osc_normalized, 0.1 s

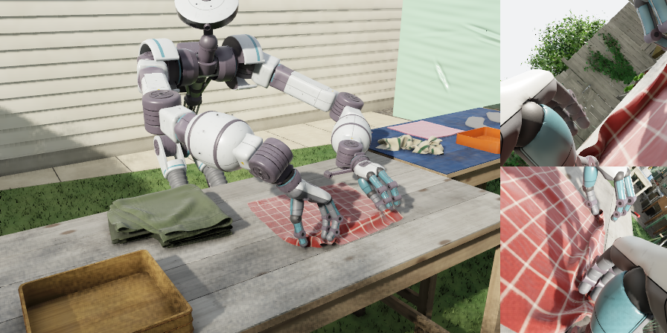R 999 -130 826, 21 -1 -98, 7 100 0, 50, tips 21 22 154, 30 93 155, 6 93 154. L 986 146 838, 71 0 -70, -66 34 -67, 42, tips 21 -28 152, 30 -91 155, 6 -91 155. Base. Camera 1803 -798 1383, -81 48 -33, 52 86 -2

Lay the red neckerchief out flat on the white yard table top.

[0.000, -0.007, 0.002, 0.000, 0.000, 0.000, 0.16, 0.000, 0.000, 0.000, 0.000, 0.000, 0.000, 0.000, 0.000, 0.000, 0.008, -0.002, 0.005, 0.000, 0.000, 0.000, 0.11, 0.001, 0.007, 0.000, 0.000, 0.000, 0.000, 0.000, 0.000, 0.000, 0.000, 0.000, 0.000]
